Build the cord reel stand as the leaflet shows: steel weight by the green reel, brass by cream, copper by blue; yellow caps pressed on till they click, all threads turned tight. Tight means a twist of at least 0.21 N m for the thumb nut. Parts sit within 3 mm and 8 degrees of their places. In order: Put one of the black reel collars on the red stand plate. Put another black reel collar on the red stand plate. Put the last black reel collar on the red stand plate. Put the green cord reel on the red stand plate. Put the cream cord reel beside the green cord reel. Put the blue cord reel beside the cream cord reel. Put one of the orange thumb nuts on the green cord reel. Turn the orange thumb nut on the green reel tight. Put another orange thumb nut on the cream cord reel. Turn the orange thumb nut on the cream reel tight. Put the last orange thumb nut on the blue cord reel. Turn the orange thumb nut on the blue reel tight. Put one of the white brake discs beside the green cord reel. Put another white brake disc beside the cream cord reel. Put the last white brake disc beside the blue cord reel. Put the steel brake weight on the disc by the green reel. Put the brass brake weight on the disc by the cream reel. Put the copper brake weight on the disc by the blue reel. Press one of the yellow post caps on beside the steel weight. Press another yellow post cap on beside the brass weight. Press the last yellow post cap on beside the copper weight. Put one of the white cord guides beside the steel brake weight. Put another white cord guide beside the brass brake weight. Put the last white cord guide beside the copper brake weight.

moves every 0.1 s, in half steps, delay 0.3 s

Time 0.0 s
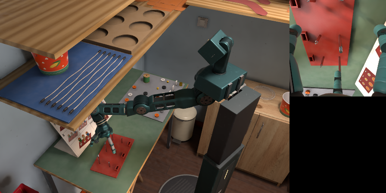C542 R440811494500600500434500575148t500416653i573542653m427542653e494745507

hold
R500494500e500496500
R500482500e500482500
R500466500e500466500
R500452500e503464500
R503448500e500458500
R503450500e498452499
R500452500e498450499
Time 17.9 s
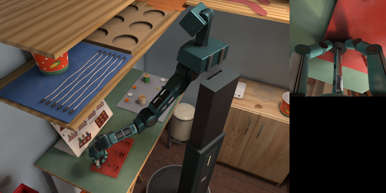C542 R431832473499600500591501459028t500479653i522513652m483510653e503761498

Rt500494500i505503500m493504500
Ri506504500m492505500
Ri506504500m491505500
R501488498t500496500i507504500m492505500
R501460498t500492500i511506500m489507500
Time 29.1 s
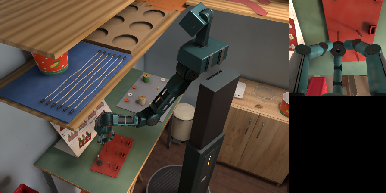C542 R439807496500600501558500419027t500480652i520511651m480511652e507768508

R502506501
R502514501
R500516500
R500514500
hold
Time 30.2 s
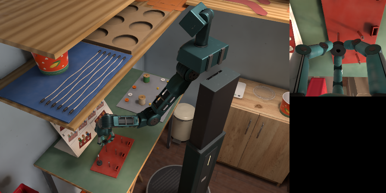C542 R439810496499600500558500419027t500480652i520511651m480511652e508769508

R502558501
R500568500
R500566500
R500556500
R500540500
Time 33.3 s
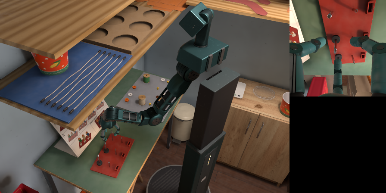C542 R445803503499600500557500418057t500463653i532519652m468519652e511772512

R566520582501506498500
R565520581501506498500
R565518581500506500500
R566518582500508500500
R568518584501508498500
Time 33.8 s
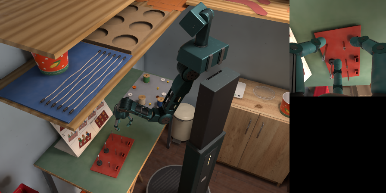C542 R464806527500600500552500415057t500463653i532519652m468519652e527782523

R568518584503506500500
R566518580503506500500
R566518580501506498500
R566518582500506500500
R566518582502506501500
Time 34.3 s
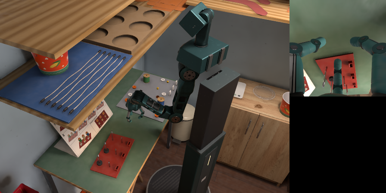C542 R482811550499600500547500411057t500463653i532519652m468519652e546786530

R566518582503508500500
R566518582503506500500
R566518582503506500500
R564520578501506498500
R559522575501506498500
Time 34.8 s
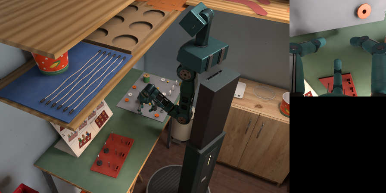C542 R498816569500600499542500409057t500463653i532519652m468519652e560787528

R549530562503506500500
R534536545
R520532524
R509524509
R502512501500500500500
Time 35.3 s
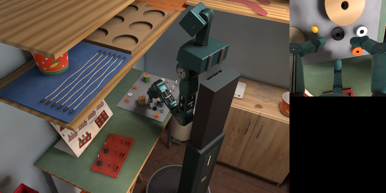C542 R516823590500600500536500407057t500463653i532519652m468519652e560787525

hold
hold
hold
R500514500t500505500i496498500m504498500
R498526499
R498528499t500505500m504498500
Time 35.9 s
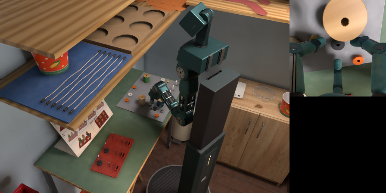C542 R517827592500600500536500407057t500463653i532519652m468519652e560787524

R500520500t500505500i496498500m504498500
R500512500t500505500i496498500m504498500
Rt500505500m504498500
Rt500505500i496498500m504498500
Rt500505500i496498500m504498500
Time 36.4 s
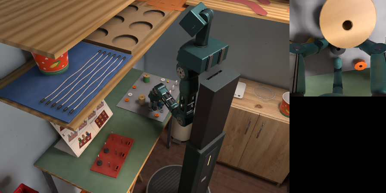C542 R517832592500600500536500407047t500470653i528516652m472516652e561786523

Rt500505500m504498500
Rt500505500i496498500m504498500
Rt500505500i496498500m504498500
Rt500503500m504498500
Rt500504498i496498498m504497498
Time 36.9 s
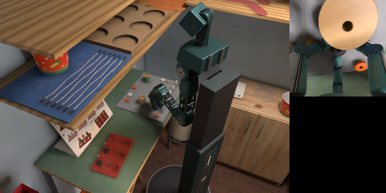C542 R517832592500600500536500407033t500477653i523513652m478513652e561786523

Rt500509496i490494495m510494495
Rt500513494i485491492m515491492
hold
R495494496t500511495
R488482486
R471470472500498500500
R450464449500494500500
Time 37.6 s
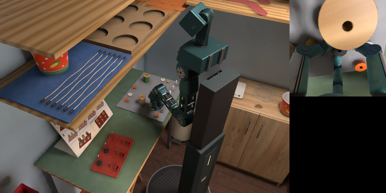C542 R517832592500600500536500407027t500481652i520512652m481511652e561786523

R435464433500492500500
R428466426500492500500
R426468425500492500500
R426470425497492500500
R426470425497492500500
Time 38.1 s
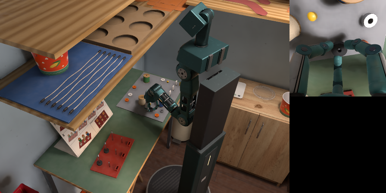C542 R509826584500600500539500408027t500481652i520512652m481511652e562786524

R425470423497492500500
R425472423497492500500
R425472423498492499500
R425470423500492500500
R426470425499492502500
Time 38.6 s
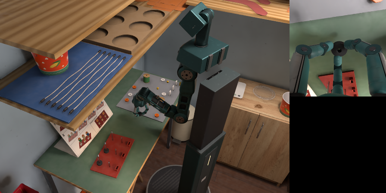C542 R488817562500600501546501411027t500481652i520512652m481511652e554787530

R426472425497492500500
R426474425497492500500
R426476425500492500500
R427480423500492500500
R433486429499494502500
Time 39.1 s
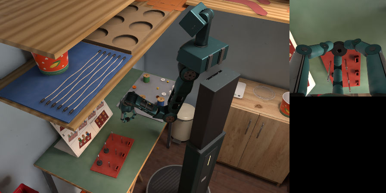C542 R468809541500600500552501415027t500481652i520512652m481511652e534784529

R442494441497494500500
R457502457
R476510475499498502500
R490512490
hold
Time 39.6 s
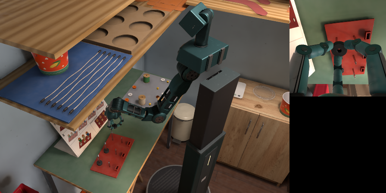C542 R449805522500600500558500418027t500481652i520512652m481511652e517777521

R501502498
R500500500
hold
hold
R502508501
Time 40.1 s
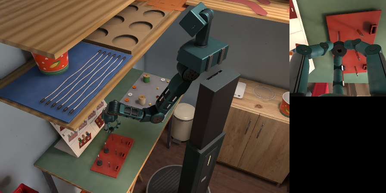C542 R446807519500600500558500419027t500481652i520512652m481511652e515776519

R502516501
R502518501
R502514501
hold
R500502500m514493493
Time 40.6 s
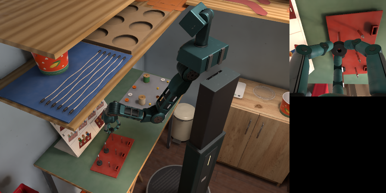C542 R446809519500600500558500419027t500481652i520512652m481511652e516776520

Rm514493493
Rm514493493
R500502500m514493493
R500520500m514493493
R500540500m514493493
R500558500m514493493
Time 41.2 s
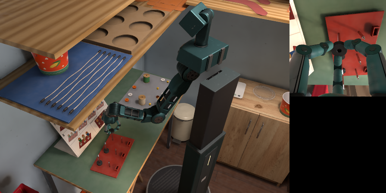C542 R446811519500600500558500419027t500481652i520512652m481511652e516776520

R502568501m514493493
R502568501m514494493
R500558500m514494493
R500540500m514494493
R500526500m514494493
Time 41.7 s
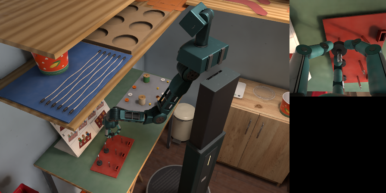C542 R446820519500600500558500419027t500481652i520512652m481511652e519778520

R500512500m514494493
Rm514494494
Rm514494494
Rm514494494
Rt500508496i489494495m511495495
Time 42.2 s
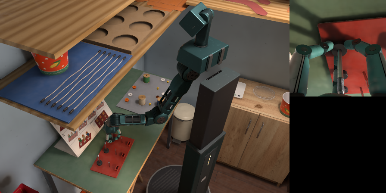C542 R446832519500600500558500419027t500481652i520512652m481511651e520779521

Rt500503499i496498499m504498499
Rt500499500i501500500m499500500
Rt500499500i501501500
R500500500t500498500i502501500m499501500
Rt500498500i502501500m498501500
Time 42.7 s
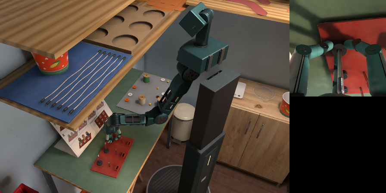C542 R446832519500600500558500419028t500480652i521512652m480511652e520779521

Rt500493500i505503500m495503500
Rt500492500i505503500
Rt500494500m498501500
R502494501t500497500i503502500m498501500
R500470503t500493500i507504500m494503500
R500444510t500488500i511506500m489506500
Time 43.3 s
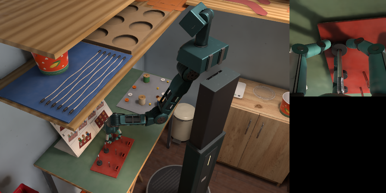C542 R446832519500600500558500419040t500473652i526515652m476514652e520779521

R497428535500502500500t500484500i514508500m486508500
R497426562501506498500t500487500m488507500
R497438586501508498500i505503500
R497454599500508500500
R500468606500510500500
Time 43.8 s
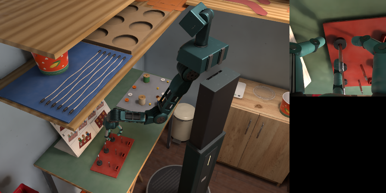C542 R446822522499600500558500419066t500459652i537521652m466520652e520778522

R502476610500510500500
R505482610500510500500
R508486609501508498500
R509486610503508500500
R514488611502508501500
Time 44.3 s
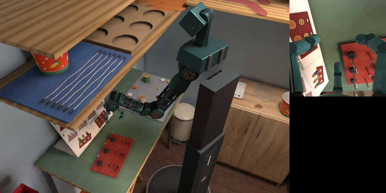C542 R446810548500600500551500414080t500452652i542524652m458524652e516777531

R519490610500508500500
R523490608500510500500
R526488608502510501500
R529488607502508501500
R533488605502508501500
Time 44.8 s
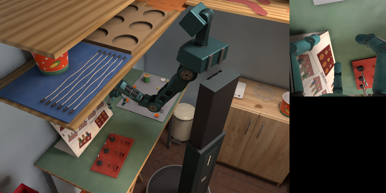C542 R449807578500600499544500410080t500452652i542524652m458524652e514775543

R538488604501508498500
R541488604501508498500
R544490600502510501500
R547490598502510501500
R552488599502508501500
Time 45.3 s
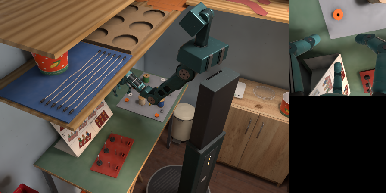C542 R457804606500600500537500407080t500452652i542524652m458524652e515771557

R556486597500510500500
R557486595500510500500
R559486592503510500500
R563486590503510500500
R564486588500510500500
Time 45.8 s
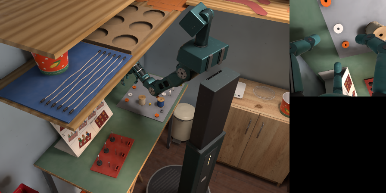C542 R471801633500600499529500404080t500452652i542524652m458524652e518766571

R567486588500512500500
R568486586502512501500
R566488582503512500500
R557492571503510500500
R545498557500508500500
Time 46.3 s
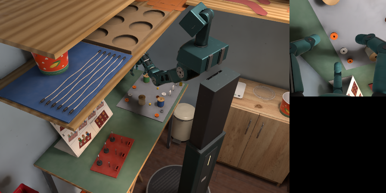C542 R488797657500600499519499402080t500452652i542524652m458524652e523757586

R530504537500506500500
R518506520
R507506507
hold
hold
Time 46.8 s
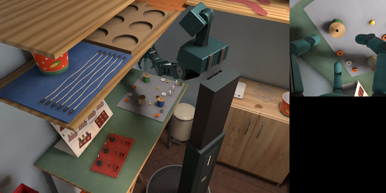C542 R502796675500600499511499401080t500452652i542524652m458524652e528747597

hold
R500510500e498512499
R500526500e500528500
R500542500e500542500
R500550500e501548498
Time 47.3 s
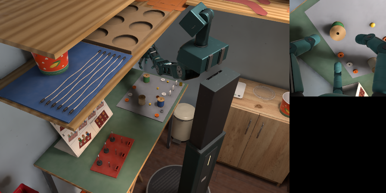C542 R502797676500600500511500401080t500452652i542524652m458524652e529746597

R500554500e500548497
R500552500e500546497
R500544500e500544500
R500530500e500542500
R499512502
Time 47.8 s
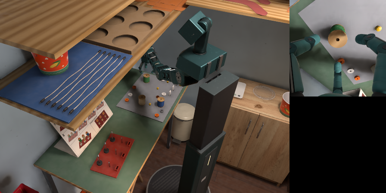C542 R502809676500600500511500401080t500452652i542524652m458524652e529757597

hold
hold
hold
hold
R500518497t500503500i498499500m502499500
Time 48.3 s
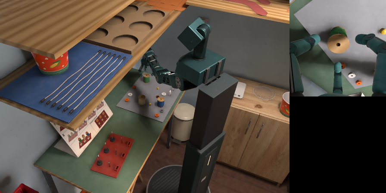C542 R502814676500600500511500401080t500452652i542524652m458524652e529764598

R500532497t500505500i496498500m504498500
R501538498t500505500
R501534498t500505500i496498500m504498500
R501528498t500505500i496498500m504498500
R500520500t500505500i496498500m504498500
Rt500505500i496498500m504498500
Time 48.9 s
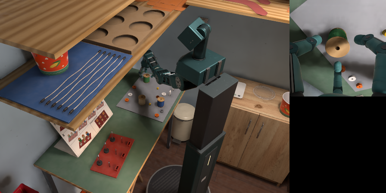C542 R502820675500600500511500401073t500456652i539523652m461523652e529765597

Rt500505500i496498500m504498500
Rt500505500i496498500m504498500
Rt500505500i496498500m504498500
Rt500505500i496498500m504498500
Rt500505500i496498500m504498500
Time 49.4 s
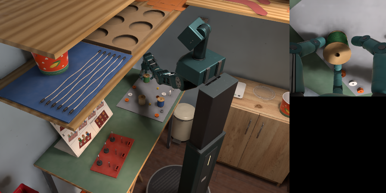C542 R502824675500600500511500401060t500463652i534520652m466520652e529765597

Rt500501500i496498500m504498500
Rt500502500i499499500m501499500
Rt500508497i492495497m509495497
Rt500514495i484491494m516490494
Rt500518493i479488491m521488491
R500500500
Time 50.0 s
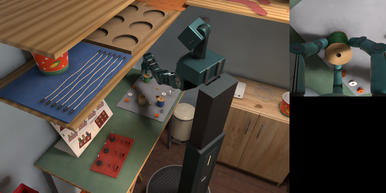C542 R502824675500600500511500401050t500468653i529517653m470517653e529765597

R495492494t500516494
R488480482
R473472459500496500500
R455472433500492500500
R440474415500490500500
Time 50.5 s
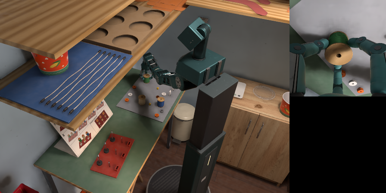C542 R502824675500600500511500401047t500470652i528516652m472516652e529766596

R436478407500490500500
R436482404498492499500
R437484406498492499500
R436484407498492499500
R437484406497492500500
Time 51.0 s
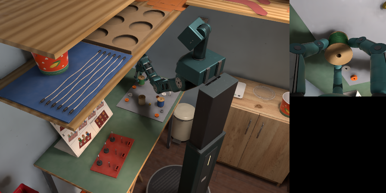C542 R490817657499600501517501401047t500470652i528516652m472516652e525777584

R437486403497492500500
R440486402500492500500
R441486404500492500500
R444486403498492499500
R445486401498492499500
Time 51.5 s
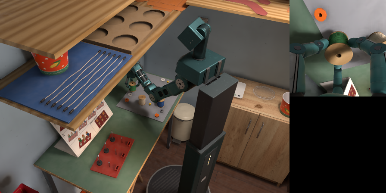C542 R473812632500600500524500403047t500470652i528516652m472516652e518784571

R446486400497492500500
R450488398499494502500
R453488397500494500500
R456488397498492499500
R457486395498492499500
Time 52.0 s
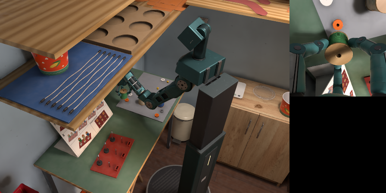C542 R458809606500600500531501405047t500470652i528516652m472516652e511786558

R461488393498494499500
R464488393500494500500
R467486392499494502500
R470486392497492500500
R472486391498492499500
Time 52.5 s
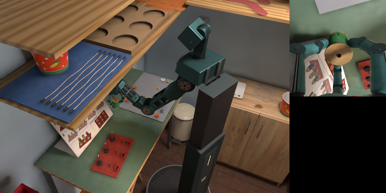C542 R447806578500600501537500407047t500470652i528516652m472516652e505786545

R475488391500494500500
R477488388500494500500
R481486390500492500500
R483486389498492499500
R485486388497492500500
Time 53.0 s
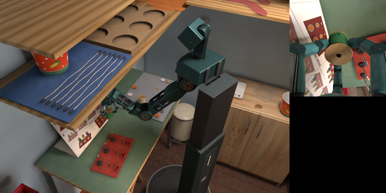C542 R439802548500600501542501409047t500470652i528516652m472516652e500784531

R487486387499492502500
R489484389500492500500
R492484388500492500500
R493486389498492499500
R493488389498492499500
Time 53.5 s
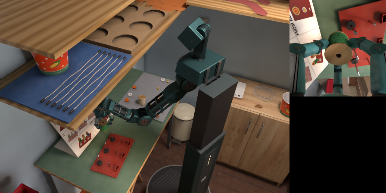C542 R434799518499600500549501413047t500470652i528516652m472516652e496778515

R493490389499492502500
R495496398499492502500
R495504415499492502500
R496512440
R499516467498498499500
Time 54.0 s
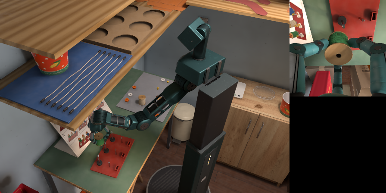C542 R432796488500600501555501417047t500470652i528516652m472516652e494769499

R499514487
hold
hold
hold
R500508500
